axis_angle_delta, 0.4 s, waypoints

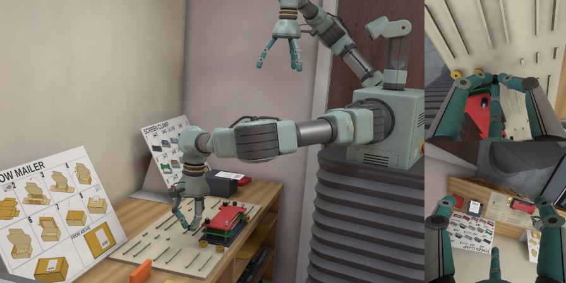R 382 2 512, 0 0 -100, 0 100 0, 142, tips 0 -82 147, 71 41 147, -71 41 147. L 436 433 67, 0 0 -100, 88 47 0, 11, tips 0 14 146, 12 -7 146, -11 -6 146. Base. Camera -282 1517 577, 51 -84 -20, -85 -53 6

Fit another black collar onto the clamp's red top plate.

right position: -0.1 0.0 0.0
left position: -5.7 -4.4 5.5; rotation: -0.01 0.92 -0.38 0.1; gripper: 0.0; thumb: 0.0 -0.4 -0.2; index: -0.6 0.3 -0.3; middle: 0.6 0.3 -0.3
base: 0.0 0.0 0.0
